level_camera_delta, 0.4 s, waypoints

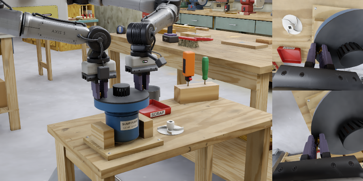R -119 337 1164, 0 100 0, 89 0 46, 13. L 13 336 1247, 1 100 -1, -89 0 -45, 13. Base. Camera 526, 0 27 96, 100 2 0

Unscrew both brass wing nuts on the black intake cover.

R500500501500507500529 L499500502500508500529 B500500500
